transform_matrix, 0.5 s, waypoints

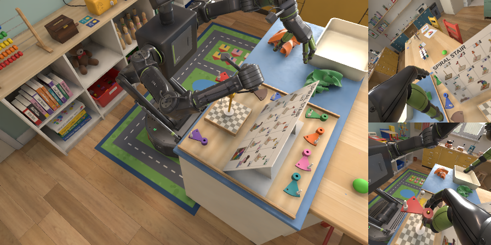R 449 -122 1012, -40 1 -92, 1 100 0, 22, tips 15 26 124, 24 63 126, 6 64 125, -10 43 56, -22 42 51. L 589 32 1101, 0 0 -100, -100 0 0, 96, tips 15 12 123, 21 -106 124, 4 -106 125, -13 -107 122, -28 -104 102. Base. Camera 687 -735 1713, -35 41 -84, 82 58 -6
right matrix: -0.918 0.012 -0.397 0.449 0.009 1.000 0.009 -0.122 0.397 0.005 -0.918 1.012; gripper: 0.022; thumb: 0.015 0.026 0.124; index: 0.024 0.063 0.126; middle: 0.006 0.064 0.125; ring: -0.010 0.043 0.056; little: -0.022 0.042 0.051
left matrix: 0.000 -1.000 -0.002 0.589 -1.000 0.000 0.001 0.032 -0.001 0.002 -1.000 1.101; gripper: 0.096; thumb: 0.015 0.012 0.123; index: 0.021 -0.106 0.124; middle: 0.004 -0.106 0.125; ring: -0.013 -0.107 0.122; little: -0.028 -0.104 0.102
base: 0.000 0.000 0.000

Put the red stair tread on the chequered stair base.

right matrix: -0.917 0.019 -0.399 0.449 0.015 1.000 0.012 -0.122 0.399 0.005 -0.917 0.883; gripper: 0.008; thumb: 0.016 0.040 0.121; index: 0.023 0.056 0.124; middle: 0.006 0.058 0.122; ring: -0.010 0.044 0.055
left matrix: 0.000 -1.000 -0.001 0.590 -1.000 0.000 0.001 0.032 -0.001 0.001 -1.000 1.101
